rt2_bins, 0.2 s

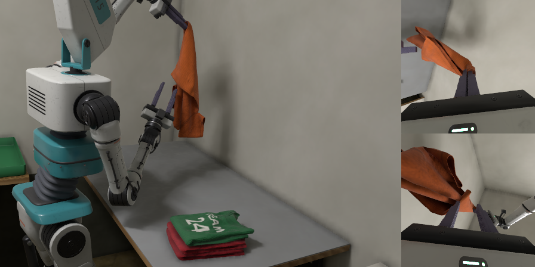R 500 47 431, 57 33 75, -80 41 43, 51. L 573 57 698, 80 -13 -59, 58 41 70, 3. Base. Camera -509 -1384 725, 62 74 -27, 78 -63 8

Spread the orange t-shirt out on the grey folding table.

0 132 134 130 146 128 136 154 128 128 128 128 128 128 255 128 128 128
